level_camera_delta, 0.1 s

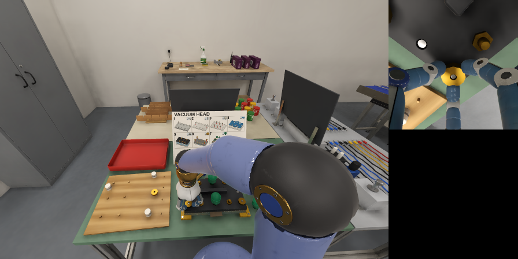R -23 601 318, 0 100 1, 28 1 -96, 24, tips 0 -19 146, 18 9 147, -18 10 146. Base. Head -3 36. Camera 664, 0 58 81, 100 0 0

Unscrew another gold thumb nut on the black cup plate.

R499499500500509500501t500499500i501501500m499500500 B500500500
